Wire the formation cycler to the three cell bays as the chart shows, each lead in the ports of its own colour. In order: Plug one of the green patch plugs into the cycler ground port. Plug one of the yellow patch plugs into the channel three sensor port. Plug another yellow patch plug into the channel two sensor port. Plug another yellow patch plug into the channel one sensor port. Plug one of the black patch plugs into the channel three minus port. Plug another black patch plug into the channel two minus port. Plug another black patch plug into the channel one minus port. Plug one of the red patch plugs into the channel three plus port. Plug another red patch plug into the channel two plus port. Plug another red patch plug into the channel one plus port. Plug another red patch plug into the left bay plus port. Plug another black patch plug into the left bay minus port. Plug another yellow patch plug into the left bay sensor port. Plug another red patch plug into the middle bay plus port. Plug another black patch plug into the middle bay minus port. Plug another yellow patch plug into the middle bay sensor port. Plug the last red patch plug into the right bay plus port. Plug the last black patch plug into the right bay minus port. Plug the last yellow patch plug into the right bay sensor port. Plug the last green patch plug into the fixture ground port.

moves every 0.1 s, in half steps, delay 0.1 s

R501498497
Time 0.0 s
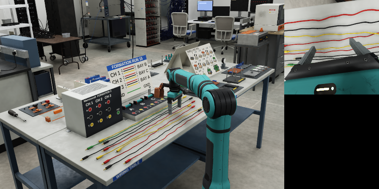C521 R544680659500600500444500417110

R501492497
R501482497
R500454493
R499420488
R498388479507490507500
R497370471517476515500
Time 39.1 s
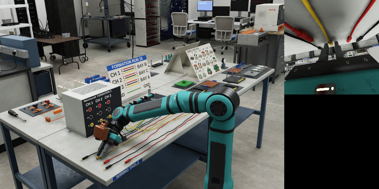C521 R437695558450567444575500433020

R501500499500500500480
hold
hold
hold
hold
R501490501
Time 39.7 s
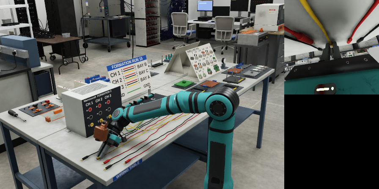C521 R437695558450567444575500433011

R503476503
R505448517500504500500
R507426532500510500500
R513422547500530500500
R517436553501552501500
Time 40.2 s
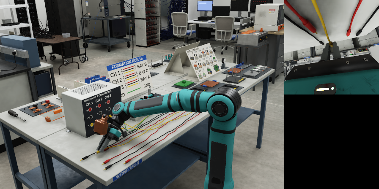C521 R438686562448567446572499430011

R520454554501568501500
R517466555502574501500
R513474558502576501500
R508480560502576501500
R503486563502578501500
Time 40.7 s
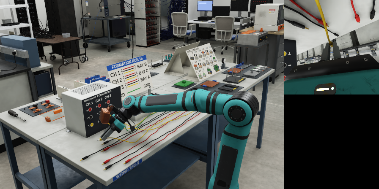C521 R441677575429567479528499404011

R500490564502576500500
R496494562502570500500
R493496556502564500500
R491496554502560500500
R487498550502556500500
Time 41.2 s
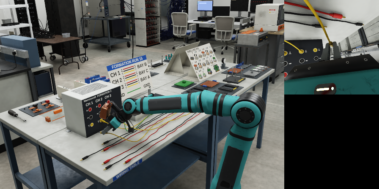C521 R440676589429567519473500404011

R484500549503554501500
R474504561501552502500
R462508583501550502500
R452512589501538502500
R449514583
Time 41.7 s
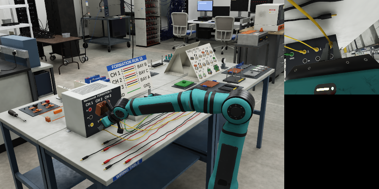C521 R434677604442567546437499422010

R462510558
R477506534
R489502515
R496498504501500499500
hold
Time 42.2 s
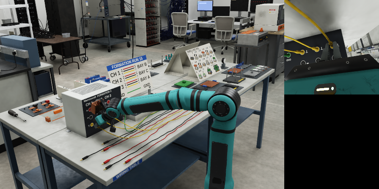C521 R427679614444567550433500426010

hold
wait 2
R498500504
R495500507501502501500
R492500509
R492498510
